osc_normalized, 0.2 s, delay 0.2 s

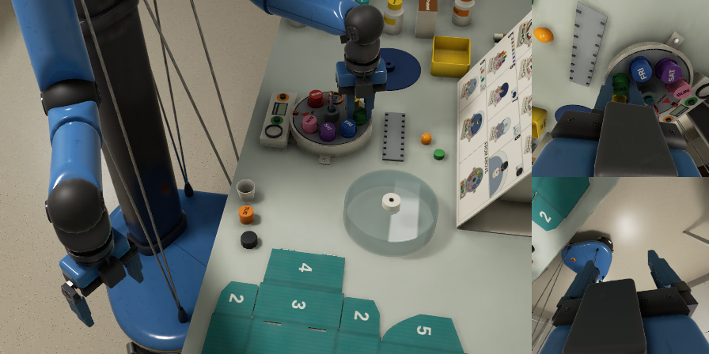R 411 -442 144, 0 0 -100, 0 -100 0, 94. L 419 217 57, 0 0 -100, -71 -71 0, 27. Base. Camera 1046 -717 1113, -47 48 -75, 75 66 -5

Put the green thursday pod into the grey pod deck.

[0.000, 0.000, 0.000, 0.000, 0.000, 0.000, -1.00, 0.002, -0.001, 0.000, 0.000, 0.000, 0.000, 0.14, 0.000, 0.000, 0.000]
